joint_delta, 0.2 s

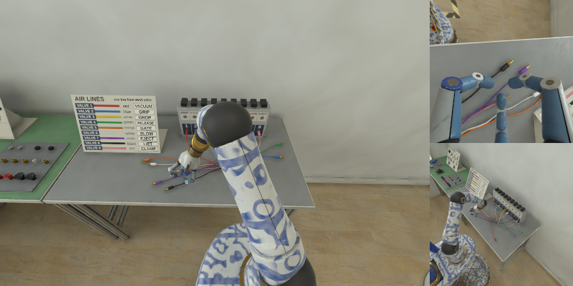R joints -34 40 -13 104 55 54 -70, 425 307 921, -23 48 -84, 64 73 24, 27, tips 0 -21 132, 18 11 133, -19 11 132. Torso joints 572. Base. Head 0 48. Camera 19 151 1595, 67 0 -74, 0 -100 0

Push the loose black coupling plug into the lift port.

R508510511501511491471501t500500500i500500500m501499500 B500500500
